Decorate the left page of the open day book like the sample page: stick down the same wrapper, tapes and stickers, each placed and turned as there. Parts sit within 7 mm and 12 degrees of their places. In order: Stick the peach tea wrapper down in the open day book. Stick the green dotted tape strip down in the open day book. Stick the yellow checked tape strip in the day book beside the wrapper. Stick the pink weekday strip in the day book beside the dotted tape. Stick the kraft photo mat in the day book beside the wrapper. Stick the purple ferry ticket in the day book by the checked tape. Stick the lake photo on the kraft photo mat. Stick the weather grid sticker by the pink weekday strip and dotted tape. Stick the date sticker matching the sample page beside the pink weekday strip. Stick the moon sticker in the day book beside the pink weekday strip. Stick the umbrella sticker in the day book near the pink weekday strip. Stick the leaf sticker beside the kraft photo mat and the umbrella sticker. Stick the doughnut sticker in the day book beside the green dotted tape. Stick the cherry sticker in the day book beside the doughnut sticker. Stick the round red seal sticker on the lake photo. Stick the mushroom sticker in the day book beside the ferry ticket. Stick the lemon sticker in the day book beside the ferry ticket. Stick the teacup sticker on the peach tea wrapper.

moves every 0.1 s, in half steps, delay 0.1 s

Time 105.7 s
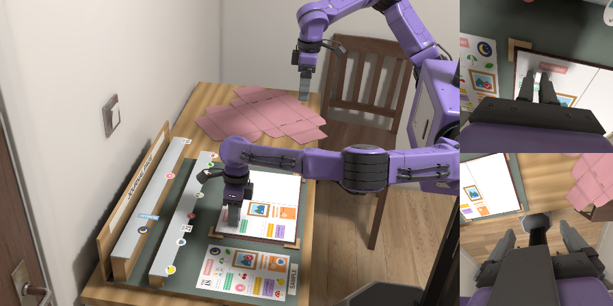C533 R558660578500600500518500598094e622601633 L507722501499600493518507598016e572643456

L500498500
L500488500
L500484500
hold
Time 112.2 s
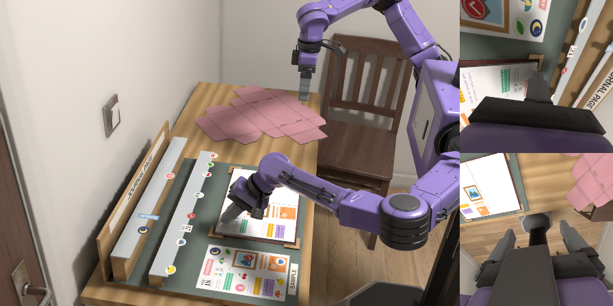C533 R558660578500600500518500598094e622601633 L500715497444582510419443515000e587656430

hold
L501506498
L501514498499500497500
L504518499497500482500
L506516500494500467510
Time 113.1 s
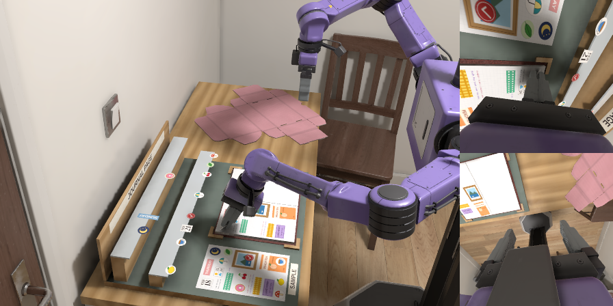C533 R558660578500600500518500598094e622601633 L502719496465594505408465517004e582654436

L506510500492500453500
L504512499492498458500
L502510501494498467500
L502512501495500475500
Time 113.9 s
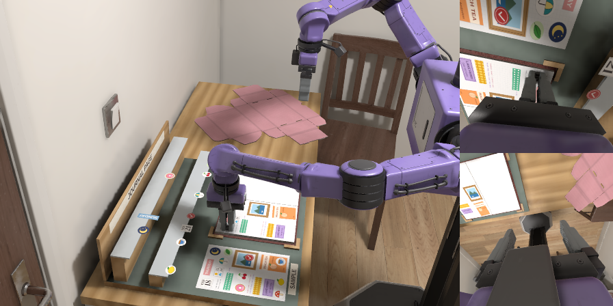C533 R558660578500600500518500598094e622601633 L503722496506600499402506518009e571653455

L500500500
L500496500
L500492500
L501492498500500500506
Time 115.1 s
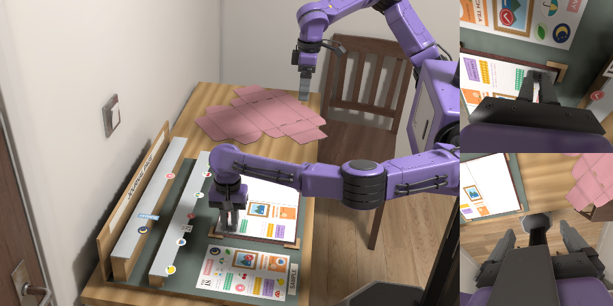C533 R558660578500600500518500598094e622601633 L505722496507600498402507518016e572652454

L500494500
L500484500
L500484500
hold
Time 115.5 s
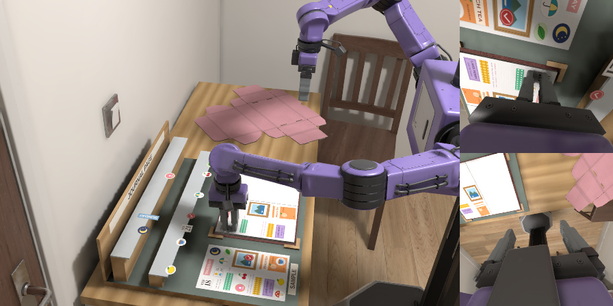C533 R558661578500600500518500598094e622601633 L505721496507600498402507518016e572652454

L502496501
hold
hold
L493474496503500511503
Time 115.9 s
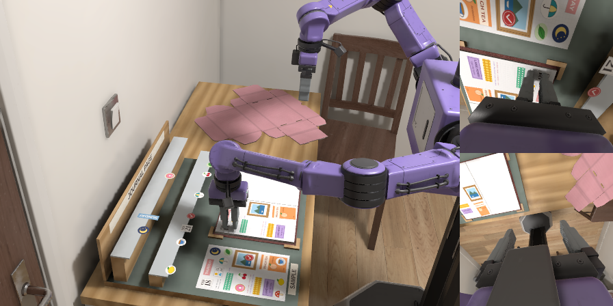C533 R558660578500600500518500598094e622601633 L505719496507600498402507518016e572651454

L485446489506500527500
L466426475508500547500
L452426460511500560500
L434436450513500567500
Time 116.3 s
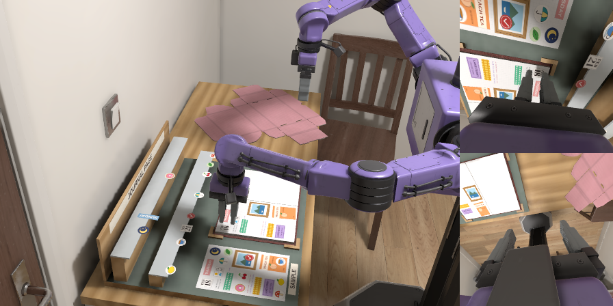C533 R558660578500600500518500598094e622601633 L502712494493600501402493518019e575648447

L423448445513502567500
L413462443513502567500
L411472443512500569500
Re498500499 L406482446512500569500e535542461
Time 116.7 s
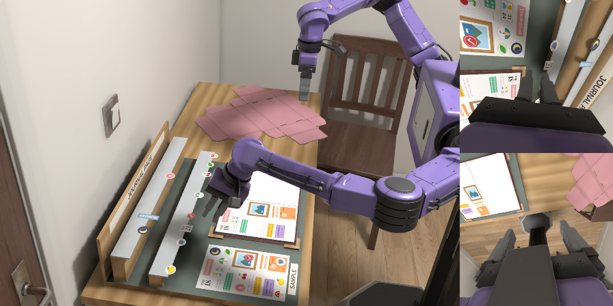C533 R558660578500600500518500598094e622601633 L489702485454588508413453516019e584650433

L405490447512500569500
L399500454512500569500
L401508461513500567500
L413520477511502554500
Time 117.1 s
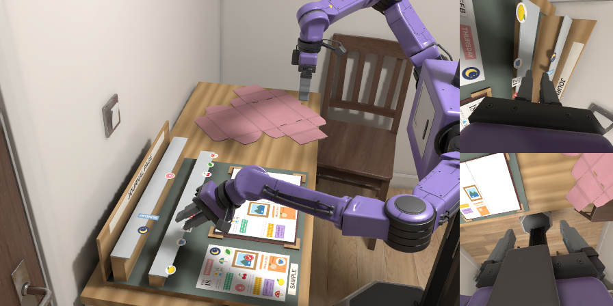C533 R558660578500600500518500598094e622601633 L472699475422561513440421511019e589657428

L426524489506502535500
L441522501
L451516503
L465508506
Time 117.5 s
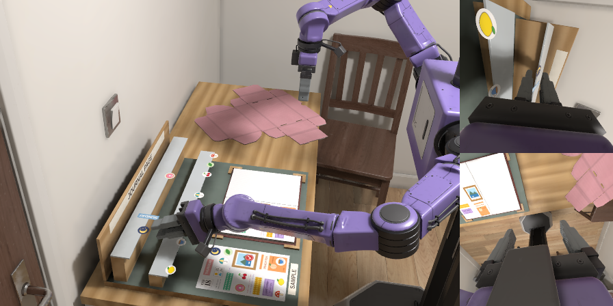C533 R558660578500600500518500598094e622601633 L458703472409539517462408508019e585665434

L474500504
hold
L494498500
hold
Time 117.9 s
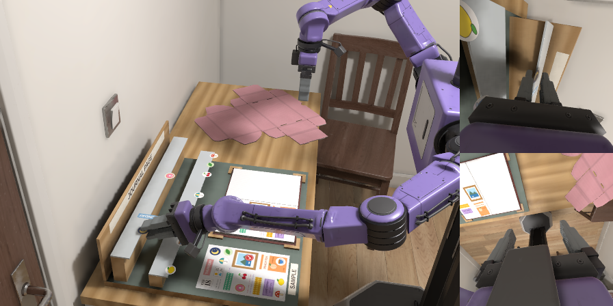C533 R558660578500600500518500598094e622601633 L452703473409538516462408508019e581665439

hold
hold
L500500500502500501481
hold
hold
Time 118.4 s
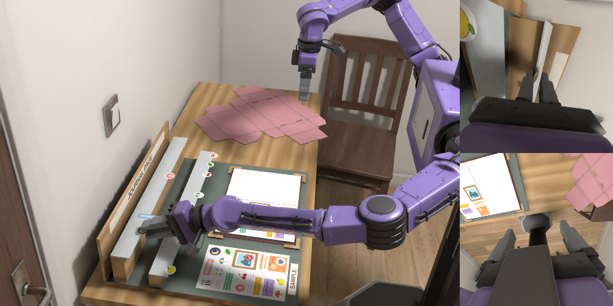C533 R558660578500600500518500598094e622601633 L452704473409539516462408508005e581665439

L500504500
L500498500
L502488501
L516478509499500497500
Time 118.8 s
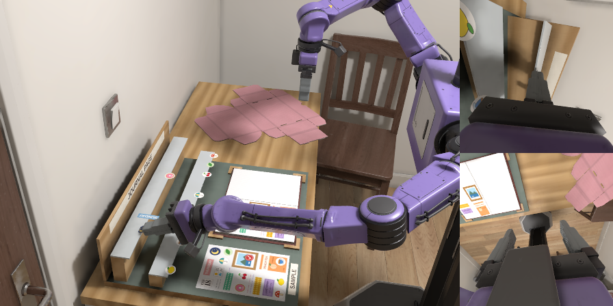C533 R558660578500600500518500598094e622601633 L452703473409537517463407507000e581665439

L540470525499500496500
L569476549497500489500
L589488572496500480500
L598500589494500473500
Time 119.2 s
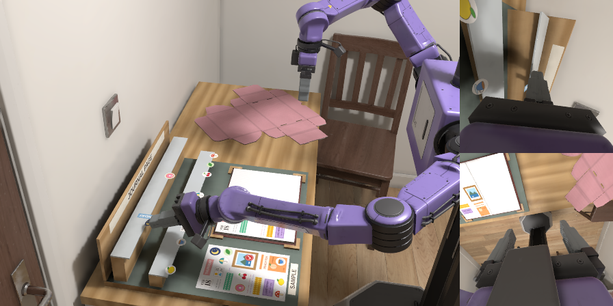C533 R558660578500600500518500598094e622601633 L458699477410540516460408507000e584663434

L599512598494500467500
L599520600494500467500
L598526602494500465500
L598530602494500465500
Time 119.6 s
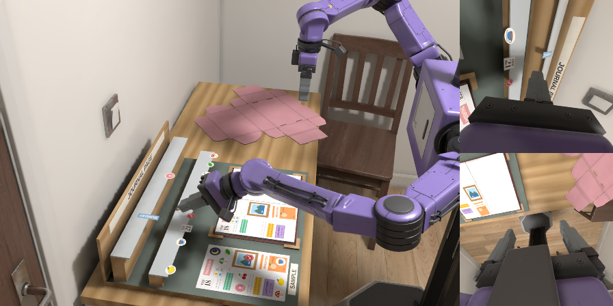C533 R558660578500600500518500598094e622601633 L475700493418556514445417510000e585659432

L598534602492500464500
L596542601492500464500
L595552599492500464500
L579554583495500469500
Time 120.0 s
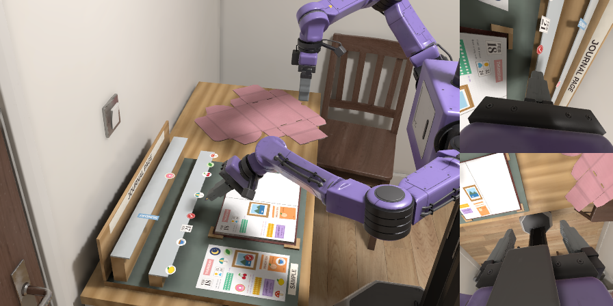C533 R558660578500600500518500598094e622601633 L493705511432572511429431513000e581656438

L556552557496500478500
L528540530
L511522512
L503508503501502498500
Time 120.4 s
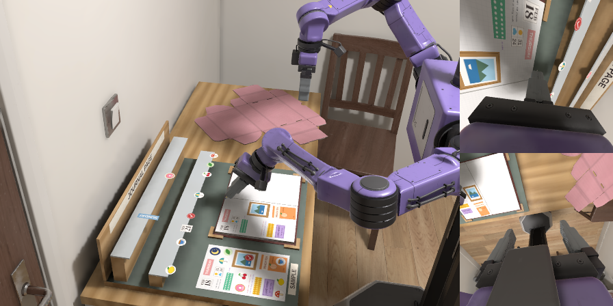C533 R558660578500600500518500598094e622601633 L504714522443582509420442515000e576656445

hold
hold
hold
L500508500
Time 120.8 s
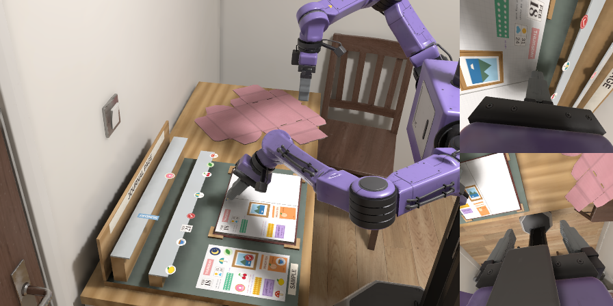C533 R558660578500600500518500598094e622601633 L504715523444582510419443515000e576657445

L502514501499500497500
L504518499497500482500
L507516498494498467510
L507512498491498455507
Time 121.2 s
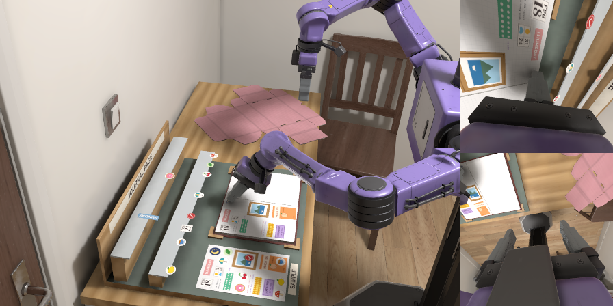C533 R558660578500600500518500598094e622601633 L505718523449585509416448516000e576657446

L509512499490500451508
L506508500491500449500
L507506498492500451504
L506506500492500453500
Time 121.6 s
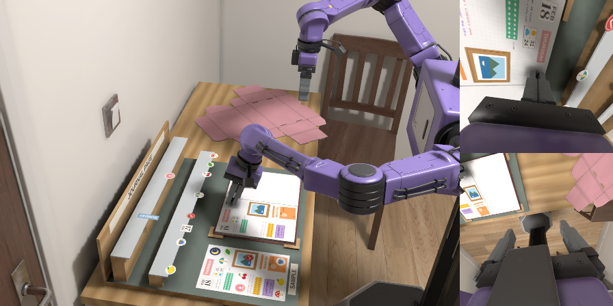C533 R558660578500600500518500598094e622601633 L506720522477597503404476518010e572655454

L506508500492500460500
L504510499494500467500
L503512499495500475500
L501510498498500485500
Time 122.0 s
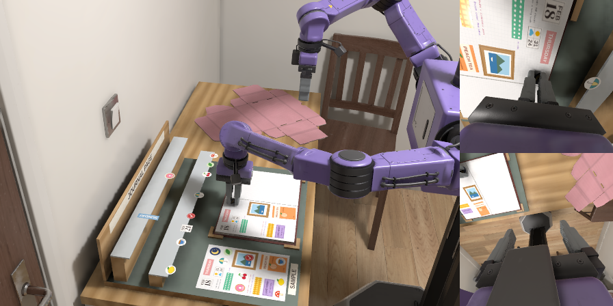C533 R558660578500600500518500598094e622601633 L507721522501600499402501518011e568654466

L500508500
hold
hold
L500500500
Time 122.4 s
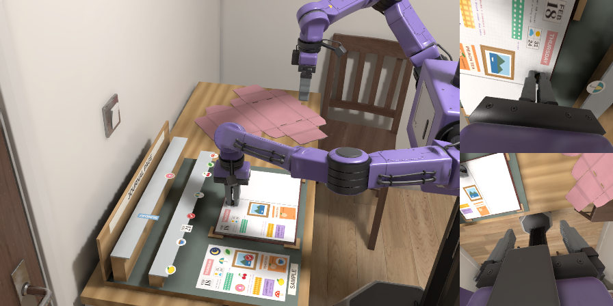C533 R558660578500600500518500598094e622601633 L507722522505600499402506518010e568654469

L500496500
L500492500
L503490499498500499506
L509492499499500497500
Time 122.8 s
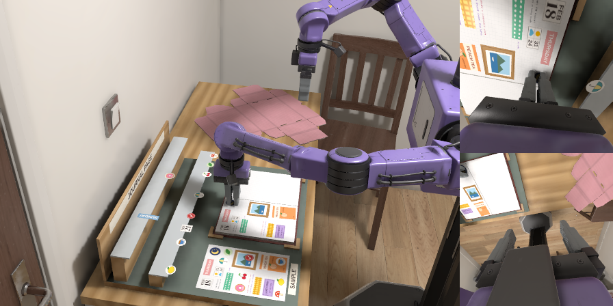C533 R558660578500600500518500598094e622601633 L507721522505600499402506518010e568654469

L515498498
L513502498
L507506498501500498500
L503508499
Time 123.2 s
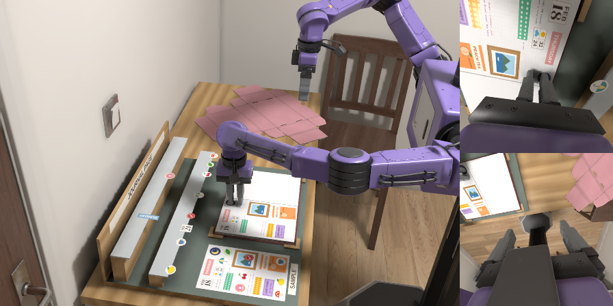C533 R558660578500600500518500598094e622601633 L509721522507600498402507518016e568654468

L500510500
hold
hold
L500494500
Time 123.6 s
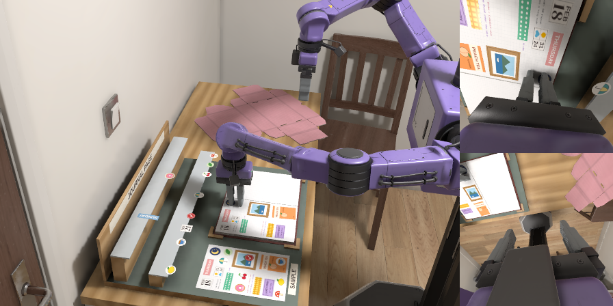C533 R558660578500600500518500598094e622601633 L509722522507600498402507518016e568654468

L500484500
L500482500
hold
L502496501
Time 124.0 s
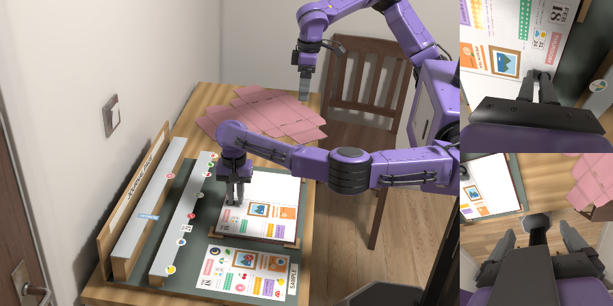C533 R558660578500600500518500598094e622601633 L509719522507600498402507518016e568653468

hold
hold
L496490499502500515503
L492478500505500531500
L486468498508500549500e521498421
